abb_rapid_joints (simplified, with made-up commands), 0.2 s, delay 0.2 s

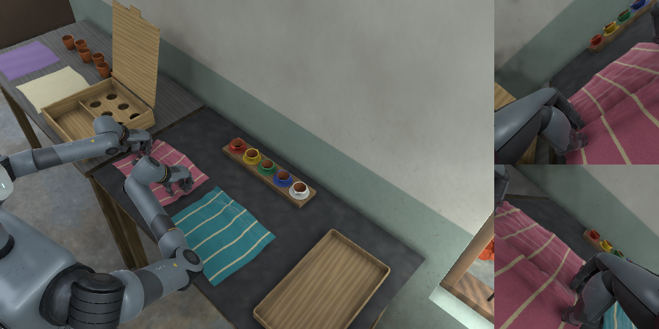R joints 47 15 -58 84 9 -88 81, 616 30 817, 4 -1 -100, 97 -26 4, 31, tips 16 9 124, 24 56 125, 6 56 125, -13 53 121. L joints 38 52 -44 90 47 -50 26, 682 246 818, 4 -1 -100, -96 27 -4, 12, tips 17 -25 124, 24 -50 124, 6 -56 125, -13 -56 121. Torso joints 603. Base. Camera -68 -661 1945, 59 35 -73, 52 -86 0
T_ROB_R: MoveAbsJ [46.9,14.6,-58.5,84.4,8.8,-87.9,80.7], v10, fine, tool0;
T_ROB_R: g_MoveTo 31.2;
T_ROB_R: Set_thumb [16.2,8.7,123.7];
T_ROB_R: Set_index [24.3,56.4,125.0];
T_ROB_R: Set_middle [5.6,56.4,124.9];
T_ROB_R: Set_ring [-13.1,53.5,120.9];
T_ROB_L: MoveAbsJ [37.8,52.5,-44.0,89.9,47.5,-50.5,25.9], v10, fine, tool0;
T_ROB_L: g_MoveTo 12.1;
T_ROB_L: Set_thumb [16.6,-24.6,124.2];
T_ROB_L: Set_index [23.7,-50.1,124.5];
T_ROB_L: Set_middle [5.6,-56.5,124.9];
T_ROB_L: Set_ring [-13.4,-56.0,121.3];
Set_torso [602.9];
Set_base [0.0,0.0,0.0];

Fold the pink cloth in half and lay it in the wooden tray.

T_ROB_R: MoveAbsJ [47.7,14.4,-58.3,81.7,9.1,-86.0,80.2], v60, fine, tool0;
T_ROB_R: g_MoveTo 16.2;
T_ROB_R: Set_thumb [17.2,18.5,123.7];
T_ROB_R: Set_index [23.1,48.5,124.2];
T_ROB_R: Set_middle [5.6,51.6,125.0];
T_ROB_R: Set_ring [-13.0,47.0,121.3];
T_ROB_L: MoveAbsJ [39.3,50.6,-44.6,86.7,47.6,-49.7,24.8], v80, fine, tool0;
T_ROB_L: g_MoveTo 0.2;
T_ROB_L: Set_thumb [16.9,-35.3,123.0];
T_ROB_L: Set_index [23.9,-47.9,123.7];
T_ROB_L: Set_middle [5.6,-49.4,124.7];
T_ROB_L: Set_ring [-13.0,-47.4,120.4];
Set_base [0.2,0.0,0.0];
